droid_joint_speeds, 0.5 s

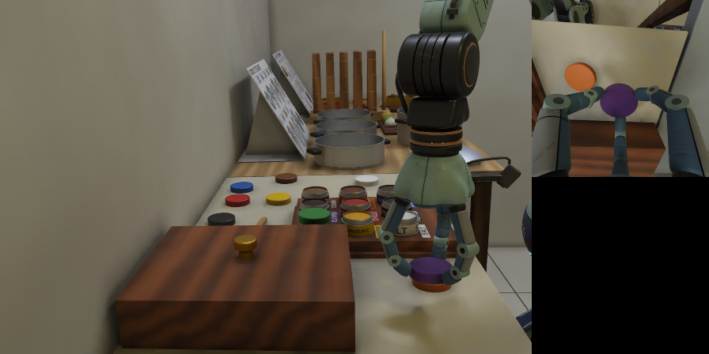R joints -56 27 106 -13 41 -5, 251 400 64, 1 1 -100, 34 94 1, 48, tips 0 -34 145, 26 16 145, -27 16 145. Torso joints 193. Base. Camera 300 1046 367, 23 -93 -27, -97 -23 -6

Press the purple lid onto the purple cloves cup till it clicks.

[0.40, -0.28, 0.12, 0.10, 0.10, -0.49, 0.77, 0.000, 0.000, 0.000, 0.002, 0.002, 0.002, -0.002, 0.001, 0.002, 0.000, 0.000, 0.000, 0.000]
